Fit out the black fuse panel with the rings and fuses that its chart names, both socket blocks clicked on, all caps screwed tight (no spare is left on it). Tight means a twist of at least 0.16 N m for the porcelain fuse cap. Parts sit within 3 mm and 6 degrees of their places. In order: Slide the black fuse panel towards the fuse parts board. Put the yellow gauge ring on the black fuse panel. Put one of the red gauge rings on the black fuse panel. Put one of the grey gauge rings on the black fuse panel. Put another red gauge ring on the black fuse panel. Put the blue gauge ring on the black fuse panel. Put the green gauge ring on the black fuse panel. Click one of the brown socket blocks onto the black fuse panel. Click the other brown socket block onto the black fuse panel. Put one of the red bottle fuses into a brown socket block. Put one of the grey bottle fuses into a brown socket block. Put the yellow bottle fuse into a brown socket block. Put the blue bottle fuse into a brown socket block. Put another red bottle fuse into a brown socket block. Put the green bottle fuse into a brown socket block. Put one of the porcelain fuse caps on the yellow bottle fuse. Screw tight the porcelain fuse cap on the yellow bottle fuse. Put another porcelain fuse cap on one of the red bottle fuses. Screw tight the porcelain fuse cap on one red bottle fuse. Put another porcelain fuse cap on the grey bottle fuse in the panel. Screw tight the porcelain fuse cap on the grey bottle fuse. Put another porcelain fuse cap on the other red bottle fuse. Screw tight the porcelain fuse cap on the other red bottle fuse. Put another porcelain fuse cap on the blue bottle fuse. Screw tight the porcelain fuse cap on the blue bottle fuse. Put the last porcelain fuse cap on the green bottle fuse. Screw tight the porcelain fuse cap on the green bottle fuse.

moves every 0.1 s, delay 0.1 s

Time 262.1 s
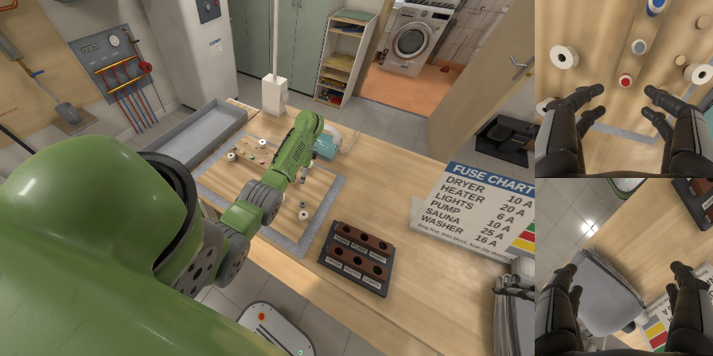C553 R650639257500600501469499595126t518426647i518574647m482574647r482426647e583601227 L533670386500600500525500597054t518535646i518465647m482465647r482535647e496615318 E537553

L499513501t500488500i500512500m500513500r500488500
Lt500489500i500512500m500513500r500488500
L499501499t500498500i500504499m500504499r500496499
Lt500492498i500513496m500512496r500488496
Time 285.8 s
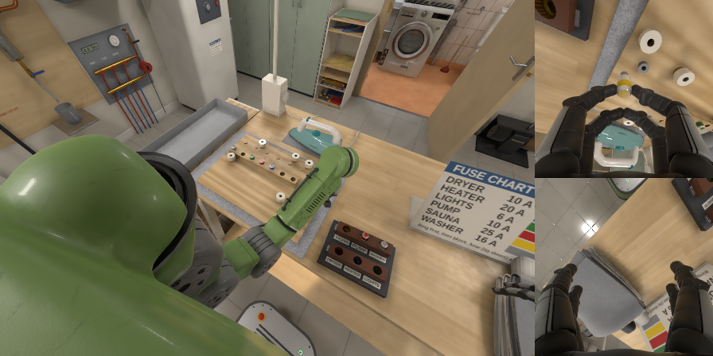C553 R650639257500600500469500595126t518426647i518574647m482574647r482426647e583601227 L550659356503595530401499511016t518516646i518484646m482495642r482506642e494633293 E537553

L542500459
L541500460
L539503462
L528512472
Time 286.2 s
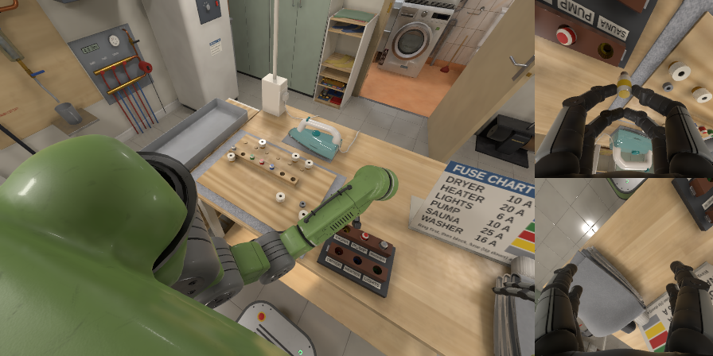C553 R650639257500600500469500595126t518426647i518574647m482574647r482426647e583601227 L568659339503595530401499511016t518516646i518484646m482495642r482506642e502631289 E537553

L515520484
L504516494
L499506499
hold
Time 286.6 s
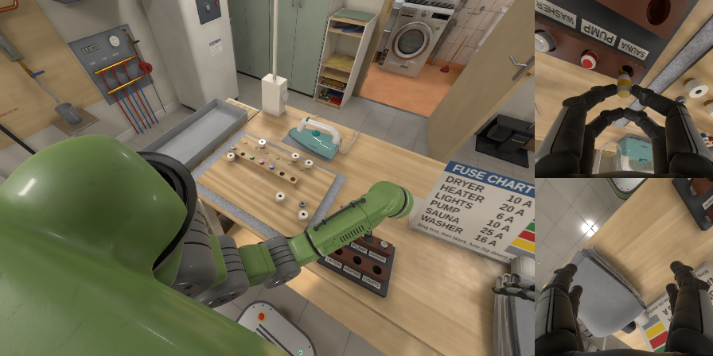C553 R649639257500600501469499595126t518426647i518574647m482574647r482426647e583601227 L574665334503595530401499511016t518516646i518484646m482495642r482506642e506632286 E537553

hold
hold
hold
L498499500
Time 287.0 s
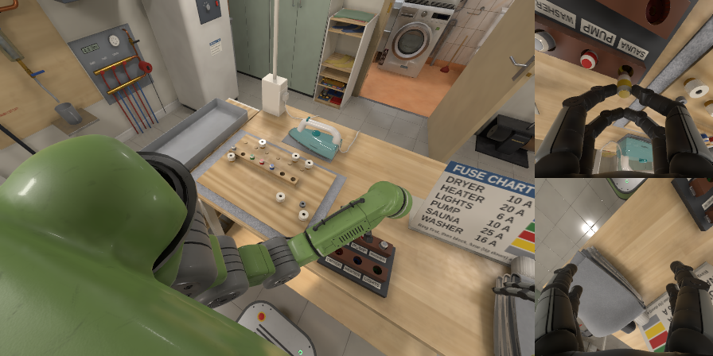C553 R650639257500600501469499595126t518426647i518574647m482574647r482426647e583601227 L574665334503595530401500511016t518516646i518484646m482495642r482506642e506632286 E537553

L497499501
hold
hold
hold
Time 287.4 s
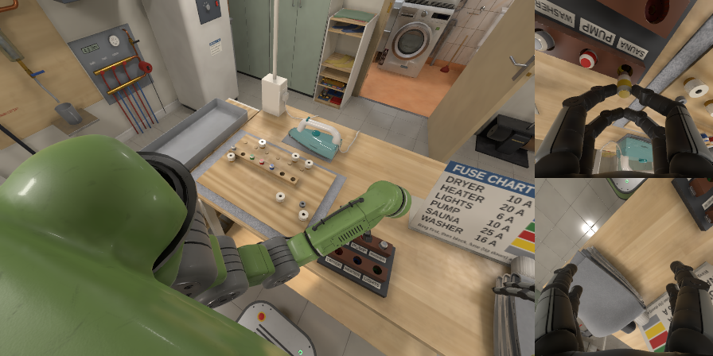C553 R650639257500600501469499595126t518426647i518574647m482574647r482426647e583601227 L574665334503595529401500511016t518516646i518484646m482495642r482506642e505632286 E537553

hold
L498503499501500500500
L498506499502500499500
L498507499502500499500
L498507499502500499500
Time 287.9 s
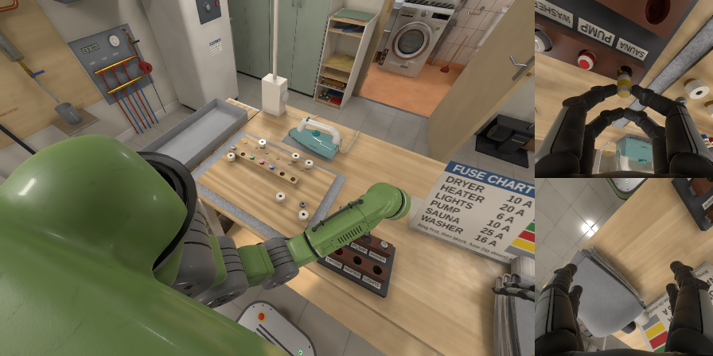C553 R650639257500600501469499595126t518426647i518574647m482574647r482426647e583601227 L573667334503595531401500511016t518516646i518484646m482495642r482506642e505633286 E537553

L498508499
L498509499
L499509500
L499510500
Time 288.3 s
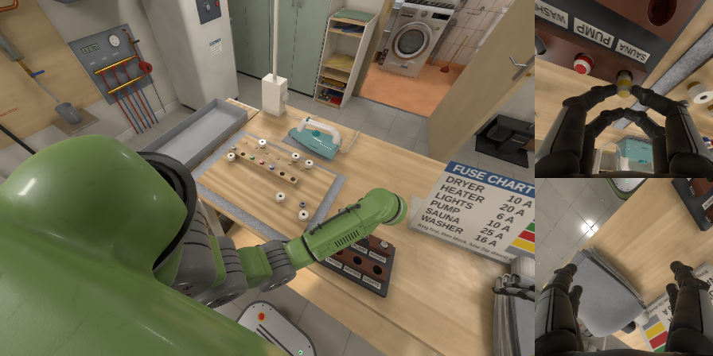C553 R650639257500600501469499595126t518426647i518574647m482574647r482426647e583601227 L574670333504595532401500511016t518516646i518484646m482495642r482506642e503635285 E537553

L498510500
L498508500
L498505500
hold
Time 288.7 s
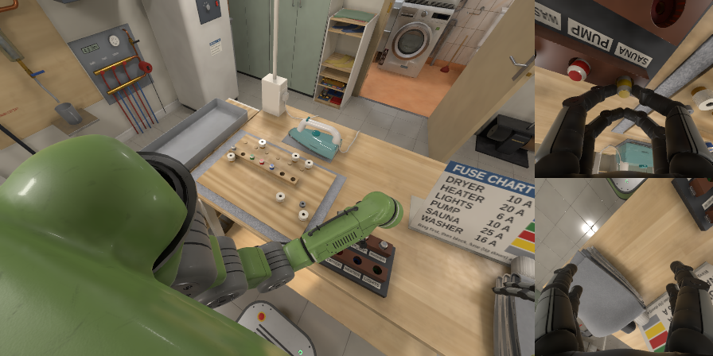C553 R650639257500600501469499595126t518426647i518574647m482574647r482426647e583601227 L573674334504595532401500511016t518516646i518484646m482495642r482506642e502636284 E537553

hold
Lt500486494i500519492m500510495r500490495
L499501500t500495499i500507498m500503499r500497499
Lt500501500i500499500m500499500r500501500
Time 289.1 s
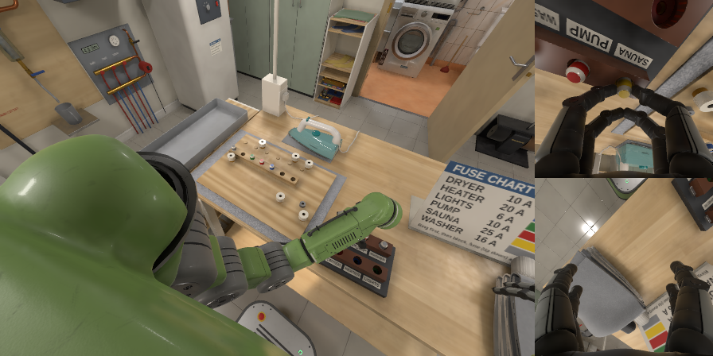C553 R650639257500600501469499595126t518426647i518574647m482574647r482426647e583601227 L574675334504595532401500511016t518516646i518484646m482495642r482506642e502636284 E537553

L498500500t500501500i500499500m500499500r500501500
Lt500502500i500499500m500498500r500501500
Lt500503500i500498500m500498500r500502500
Lt500506500i500494500m500492501r500508501
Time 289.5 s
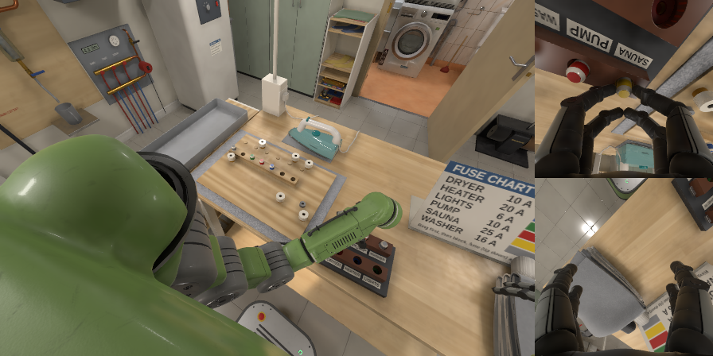C553 R650639257500600501469499595126t518426647i518574647m482574647r482426647e583601227 L574675334504595532401501511020t518518646i518482646m482492643r482508643e502636284 E537553

L499498499t500514500i500487500m500483503r500517503
L499489499t500519500i500482500m500480503r500520503
L497479502500501500500t500513500i500487500m500484502r500516502
L487475514499505500500t500502500i500496500m500490501r500510501
